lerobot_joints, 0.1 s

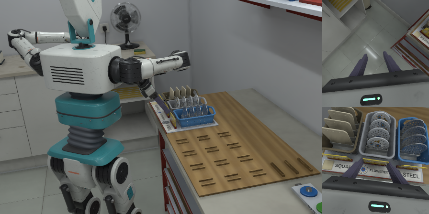R joints 85 21 -109 103 -123 96 138, 483 -169 876, 35 -44 -83, -78 -62 0, 89. L joints 126 64 -121 120 -97 69 56, 489 290 1040, 42 0 -91, 0 -100 0, 60. Torso joints 399. Base. Camera -1221 -1027 1665, 82 43 -38, 44 -90 -7
{"right_j1.pos": 84.9, "right_j2.pos": 21.1, "right_j3.pos": -108.8, "right_j4.pos": 102.6, "right_j5.pos": -122.8, "right_j6.pos": 96.2, "right_j7.pos": 138.2, "right_grip.pos": 69, "left_j1.pos": 125.6, "left_j2.pos": 64.0, "left_j3.pos": -121.4, "left_j4.pos": 120.4, "left_j5.pos": -97.1, "left_j6.pos": 68.8, "left_j7.pos": 56.4, "left_grip.pos": 47, "t1.pos": 399.1, "forward.pos": 0.0, "left.pos": 0.0, "turn_left.pos": 0.0}

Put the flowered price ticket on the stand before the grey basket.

{"right_j1.pos": 84.7, "right_j2.pos": 21.5, "right_j3.pos": -109.4, "right_j4.pos": 103.3, "right_j5.pos": -123.9, "right_j6.pos": 95.3, "right_j7.pos": 137.6, "right_grip.pos": 59, "left_j1.pos": 125.6, "left_j2.pos": 63.9, "left_j3.pos": -121.4, "left_j4.pos": 120.3, "left_j5.pos": -97.1, "left_j6.pos": 68.8, "left_j7.pos": 56.5, "left_grip.pos": 47, "t1.pos": 399.1, "forward.pos": 0.0, "left.pos": 0.0, "turn_left.pos": 0.0}
